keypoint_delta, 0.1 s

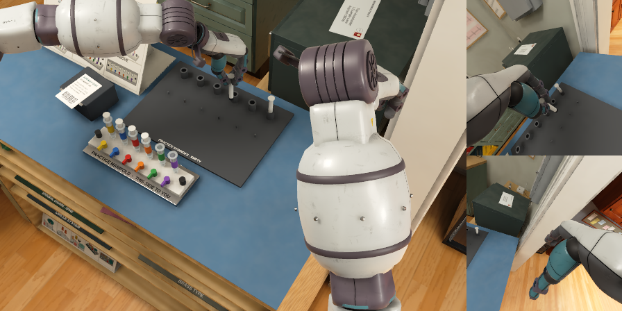R 201 698 546, 0 100 0, 76 0 65, 119, tips 21 -14 152, 30 130 154, 6 130 155. L -25 993 940, 1 100 0, -86 1 -50, 0, tips 22 -50 153, 34 -68 154, 9 -71 154. Base. Camera 1189, -1 82 57, 100 2 0

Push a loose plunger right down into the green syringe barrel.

R500499500501501500501501500t500500500m500500500 L460488466500500498499500499t501493498i499503499m500503499 B500500500
